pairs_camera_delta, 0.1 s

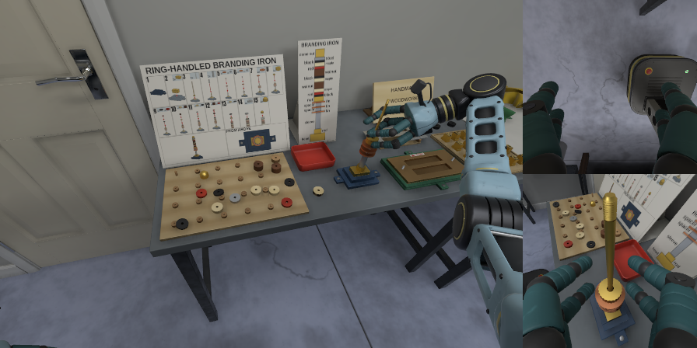R 287 -107 610, -84 27 47, 16 -70 69, 39, tips 19 -27 131, 19 28 131, -19 28 131, -19 -27 131. L -402 337 389, 0 71 71, 98 -15 15, 112, tips 19 66 131, 19 -66 131, -19 -66 131, -19 66 131. Base. Head -12 45. Camera 1302, 0 -71 -71

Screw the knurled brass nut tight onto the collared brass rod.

R: position x=+0 y=+0 z=+0 rotation rx=-0.1 ry=+0.1 rz=+0.1 grip=-5 thumb thumb_x=+0 thumb_y=+3 thumb_z=+0 index index_x=+0 index_y=-4 index_z=+0 middle middle_x=+0 middle_y=-9 middle_z=+0 ring ring_x=+0 ring_y=+9 ring_z=+0 | L: position x=+0 y=+0 z=+0 | base forward=+0 left=+0 turn_left=+0.0
